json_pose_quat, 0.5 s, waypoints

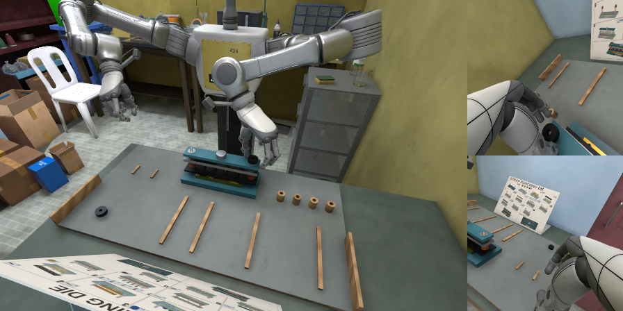R 551 -192 152, 0 34 -94, 98 17 6, 16, tips 16 28 122, 17 74 124, 7 47 80, -11 44 71. L 612 238 127, 0 0 -100, -37 -93 0, 42, tips 13 -19 135, 25 -77 135, 7 -78 135, -11 -43 71. Base. Camera 1085 298 517, -75 -20 -63, -27 96 2
{"right": {"position": [0.551, -0.192, 0.152], "rotation": [0.113, -0.632, -0.755, -0.134], "gripper": 0.016, "thumb": [0.016, 0.028, 0.122], "index": [0.017, 0.074, 0.124], "middle": [0.007, 0.047, 0.080], "ring": [-0.011, 0.044, 0.071]}, "left": {"position": [0.612, 0.238, 0.127], "rotation": [0.002, -0.982, 0.187, -0.001], "gripper": 0.042, "thumb": [0.013, -0.019, 0.135], "index": [0.025, -0.077, 0.135], "middle": [0.007, -0.078, 0.135], "ring": [-0.011, -0.043, 0.071]}, "base": [0.000, 0.000, 0.000]}

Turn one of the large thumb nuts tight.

{"right": {"position": [0.552, -0.192, 0.153]}, "left": {"position": [0.607, 0.266, 0.127], "rotation": [0.001, -0.982, 0.188, 0.001], "gripper": 0.036, "thumb": [0.015, -0.025, 0.134], "index": [0.025, -0.078, 0.135], "middle": [0.007, -0.077, 0.135], "ring": [-0.011, -0.043, 0.070]}}
